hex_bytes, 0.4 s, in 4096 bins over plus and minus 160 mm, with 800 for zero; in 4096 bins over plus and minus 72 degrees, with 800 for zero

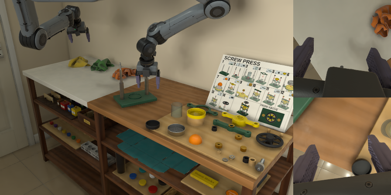R 1 475 1239, 4 97 25, 99 0 -17, 84. L -414 328 1654, -2 83 56, 100 -2 7, 94. Base. Camera 648, -1 40 92, 100 2 0

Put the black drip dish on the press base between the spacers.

3B7930A2E7C970594E1A9800800800800800800000800800800
